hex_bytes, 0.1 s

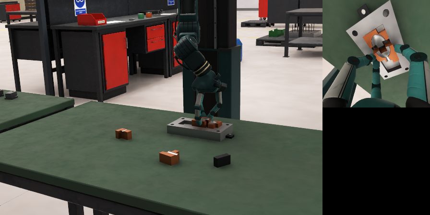R 138 443 1480, -3 100 0, -100 -3 1, 32, tips 0 -9 152, 47 27 154, -8 5 152. Base. Camera 497, -1 26 96, 100 4 0

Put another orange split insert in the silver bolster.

7F77F5810800800800E2F800800800800800800800800800800800800
